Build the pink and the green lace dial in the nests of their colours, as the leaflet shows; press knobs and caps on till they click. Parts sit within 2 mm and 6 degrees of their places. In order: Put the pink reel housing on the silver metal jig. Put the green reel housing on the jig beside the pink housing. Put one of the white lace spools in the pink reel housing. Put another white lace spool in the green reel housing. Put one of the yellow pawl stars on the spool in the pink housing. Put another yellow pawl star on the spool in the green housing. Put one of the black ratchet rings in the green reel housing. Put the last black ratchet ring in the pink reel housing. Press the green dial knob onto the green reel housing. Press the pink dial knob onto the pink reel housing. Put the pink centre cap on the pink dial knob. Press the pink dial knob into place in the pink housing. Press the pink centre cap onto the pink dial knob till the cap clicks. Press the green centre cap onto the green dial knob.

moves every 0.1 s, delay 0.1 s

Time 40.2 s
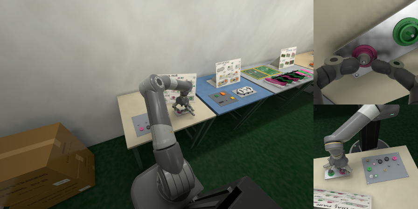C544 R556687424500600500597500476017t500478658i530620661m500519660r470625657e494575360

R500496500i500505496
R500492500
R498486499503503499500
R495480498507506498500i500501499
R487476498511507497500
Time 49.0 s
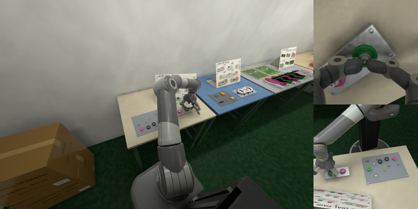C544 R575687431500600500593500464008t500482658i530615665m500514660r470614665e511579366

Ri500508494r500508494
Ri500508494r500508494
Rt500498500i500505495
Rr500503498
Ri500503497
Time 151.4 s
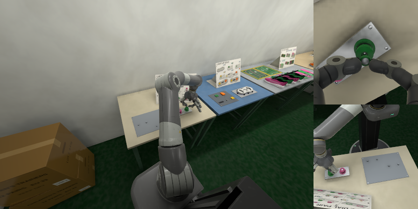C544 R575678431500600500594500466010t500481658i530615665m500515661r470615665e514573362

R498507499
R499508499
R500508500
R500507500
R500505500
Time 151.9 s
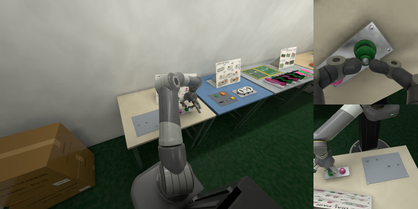C544 R575682431500600500594500466010t500481658i530615665m500515661r470615665e514574363

R500503500
hold
hold
hold
Rt500501500m500498499
Rt500500499m500499500
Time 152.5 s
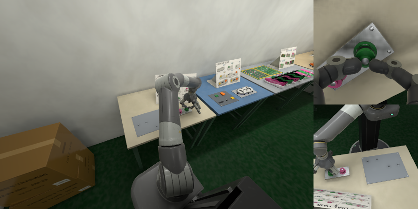C544 R575683431500600500594500466010t500481658i530615665m500515661r470615665e514575363

Rt500498500m500502500
Rt500497500m500503500
Ri500501500m500504500r500501500
Rt500499500i500505496r500505496
Ri500507494r500507495
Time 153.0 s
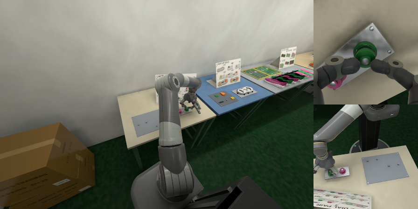C544 R575684431500600500594500466016t500479658i530616664m500518661r470618663e514575363

Ri500507494r500505495
Ri500505495r500503497
R500499500i500503497m500500499r500505496
R500497500i500502498r500509492
R500495500r500509492
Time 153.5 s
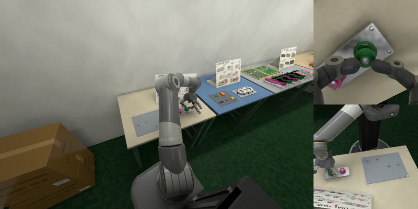C544 R575683431500600500594500466017t500479658i530623658m500519660r470620661e514574363

R500495499r500505496
Rr500502498
R500499500
hold
R500500500
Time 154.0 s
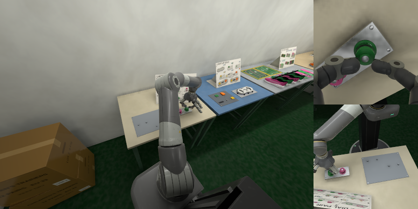C544 R575682431500600500594500466017t500479658i530624657m500519660r470624657e514574363

Rt500505500m500495500
hold
hold
Rt500504500m500495500
Rt500503500m500495500
Rt500504500
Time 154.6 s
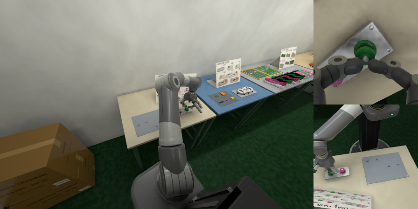C544 R575682431500600500594500466004t500485658i530624657m500512660r470625657e514574363

Rt500504500m500495500
Rt500504500m500496500
R500501500t500504500
R500504500t500501499i500499501m500498499r500499501
R500507500t500502498i500496504m500496498r500494505
R500508500i500494505r500493506
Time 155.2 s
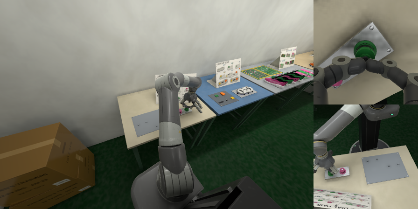C544 R575683431500600500594500466000t500488659i530624657m500509661r470625657e514574363

R500508500t500503499i500493506m500495498r500493506
R500510500t500504498i500492506m500493497r500492506
R500510499t500505498i500492506m500492497r500492506
R500510499i500492506r500492506
R500503499i500492505r500492505
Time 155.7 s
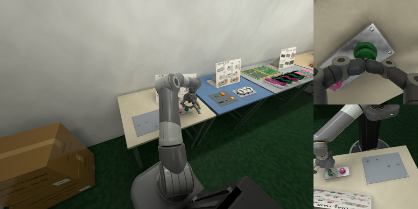C544 R575684431500600501594500466000t500489656i530613666m500507658r470613667e514575364

R500492499i500492505r500492505
R500487500i500492505
R500490500i500492505m500493496r500494504
Ri500492504r500495503
Ri500495502r500496502
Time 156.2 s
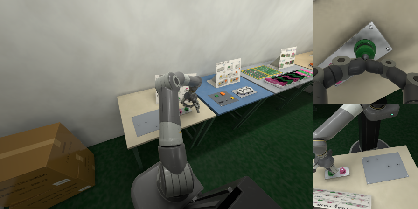C544 R575680431500600500594500466000t500489657i530602673m500507660r470603673e514573363

Ri500497501r500499500
R500497499t500502498i500502499m500496497r500503498
R500493500t500493500i500513493m500507499r500513492
R499486499501500500500t500483502i500523486m500519501r500520486
R499480498504500499500t500481501i500523484m500522501r500520486
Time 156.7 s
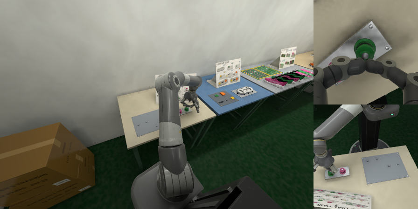C544 R575678431500600501594500466000t500486657i530605672m500510659r470607670e513571361

R498473495508500497500t500484501i500513490m500518501r500514489
R496467491512500495500t500490500i500505495e480465471
R494465486515500494500i500505496
R492468481516500494500i500503497
R493475479516500494500t500499500
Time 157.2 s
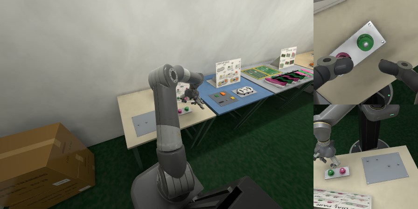C544 R573662426508597522594500466039t500468658i530620662m500530660r470624657e505551343

R493483480516500494500i500505496
R494490483514500495500i500503497
R496495487511500496500i500506494
R498498492506501497500
R499499497502501499500i500505496
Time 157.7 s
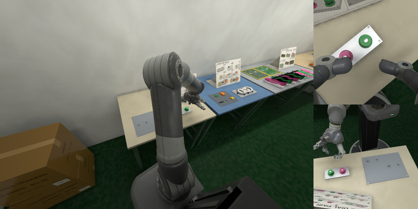C544 R570654418517587546594500466040t500467658i530619662m500531660r470624657e506537323

Ri500508493
Ri500505496
Ri500503497
hold
hold
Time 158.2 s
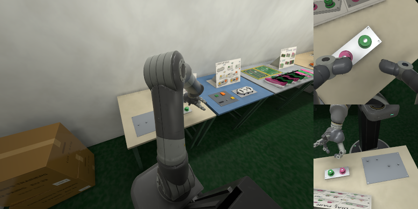C544 R570654417517587547594500465040t500467658i530624658m500531660r470624657e507537323

hold
hold
hold
hold
hold
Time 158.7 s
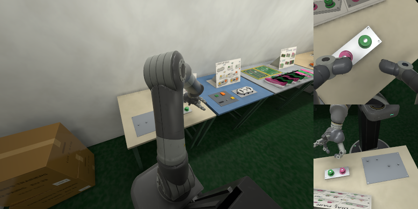C544 R570654417517587547594500465040t500467658i530624657m500531660r470624657e506537323

hold
hold
hold
hold
hold
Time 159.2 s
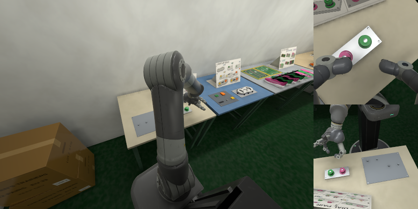C544 R570654417517587547594500465040t500467658i530624657m500531660r470624657e506537323

done
